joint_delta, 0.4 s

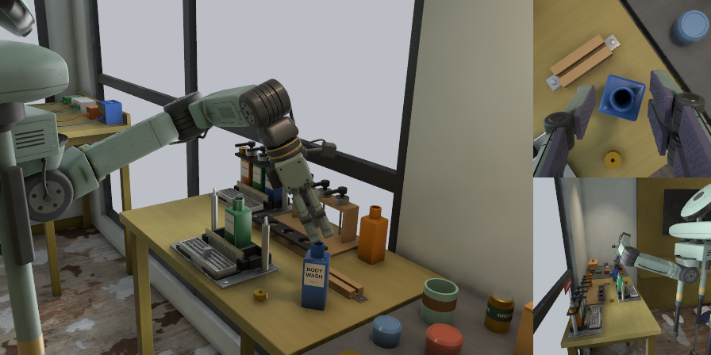R joints 13 108 74 99 91 91 -64, 486 -514 161, 27 -33 -91, -77 -64 0, 46. Torso joints 564. Camera -271 -987 545, 75 59 -32, 62 -78 2

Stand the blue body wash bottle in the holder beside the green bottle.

R493481521527519479489500
